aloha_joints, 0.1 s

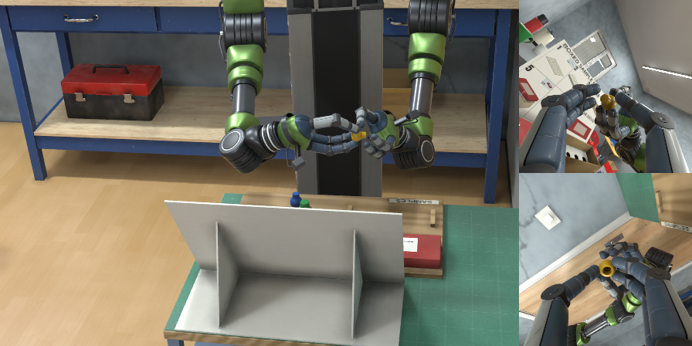R joints 2 7 65 121 -87 98, 495 -1 234, -7 99 -12, -44 -14 -88, 15, tips 0 -16 145, 12 17 146, -12 16 146. L joints -15 -3 56 150 -96 -26, 485 32 228, 84 -39 38, -54 -45 71, 23, tips 0 22 145, 12 -15 145, -12 -21 147. Torso joints 816. Base. Camera 2076 -109 1074, -86 -5 -50, -2 100 -7
[-0.267, -0.057, 0.972, 2.626, -1.682, -0.462, 0.18, 0.000, 0.022, 0.145, 0.012, -0.015, 0.145, -0.012, -0.021, 0.147, 0.027, 0.124, 1.134, 2.114, -1.519, 1.719, 0.12, 0.000, -0.016, 0.145, 0.012, 0.017, 0.146, -0.012, 0.016, 0.146, 0.816, 0.000, 0.000, 0.000]

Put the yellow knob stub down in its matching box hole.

[-0.267, -0.057, 0.971, 2.626, -1.683, -0.463, 0.21, 0.000, 0.022, 0.145, 0.012, -0.020, 0.146, -0.012, -0.021, 0.147, 0.027, 0.124, 1.134, 2.114, -1.519, 1.719, 0.00, 0.000, -0.009, 0.143, 0.012, 0.011, 0.144, -0.012, 0.010, 0.144, 0.816, 0.000, 0.000, 0.000]
